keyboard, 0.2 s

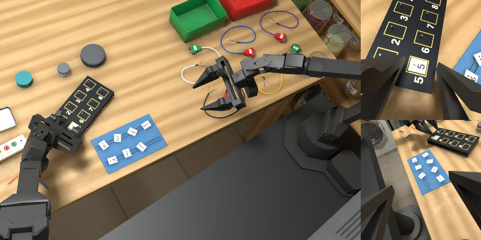R 220 1229 660, -79 56 -26, -30 2 95, 66. L -135 1385 624, 35 72 60, 86 0 -50, 38. Camera 1446, 12 90 43, 99 -13 0

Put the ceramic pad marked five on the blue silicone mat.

L> d2 f13 w5 e1
